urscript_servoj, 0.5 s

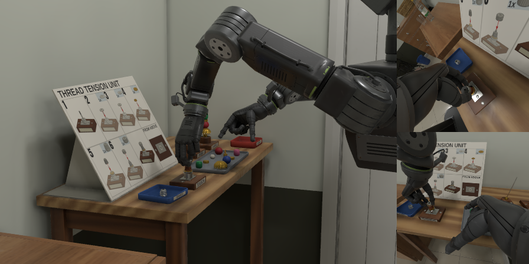R joints 83 49 -85 125 52 -51 99, 487 -22 110, -2 63 -78, 100 4 0, 61, tips 13 -11 103, 13 89 104, 5 37 63, -9 33 56, -18 33 50. L joints 122 13 -138 85 117 -78 149, 544 135 68, 3 -26 -97, 13 -96 26, 14, tips 14 -25 104, 20 -52 105, 5 -52 105, -8 -36 47, -18 -34 43. Torso joints 646. Base. Camera -281 1354 409, 54 -83 -18, -84 -54 0
servoj([1.4441, 0.8479, -1.4802, 2.1811, 0.9011, -0.8985, 1.7266]) # right
rq_move(63) # right
set_thumb([0.013, -0.011, 0.103]) # right
set_index([0.013, 0.089, 0.104]) # right
set_middle([0.005, 0.037, 0.063]) # right
set_ring([-0.009, 0.033, 0.056]) # right
set_little([-0.018, 0.033, 0.050]) # right
servoj([2.1224, 0.2267, -2.4118, 1.4791, 2.0497, -1.3608, 2.5976]) # left
rq_move(209) # left
set_thumb([0.014, -0.025, 0.104]) # left
set_index([0.020, -0.052, 0.105]) # left
set_middle([0.005, -0.052, 0.105]) # left
set_ring([-0.008, -0.036, 0.047]) # left
set_little([-0.018, -0.034, 0.043]) # left
set_torso([0.646])
set_base([0.000, 0.000, 0.0000])

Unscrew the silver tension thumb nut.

servoj([1.4443, 0.8471, -1.4807, 2.1802, 0.9015, -0.8993, 1.7259]) # right
set_thumb([0.013, -0.010, 0.103]) # right
set_index([0.014, 0.089, 0.104]) # right
set_middle([0.005, 0.036, 0.063]) # right
set_ring([-0.009, 0.034, 0.056]) # right
servoj([2.1561, 0.3008, -2.3970, 1.6197, 1.8417, -1.2152, 2.2083]) # left
rq_move(191) # left
set_thumb([0.014, -0.022, 0.105]) # left
set_index([0.020, -0.055, 0.105]) # left
set_middle([0.005, -0.056, 0.105]) # left
set_base([0.000, 0.000, -0.0001])
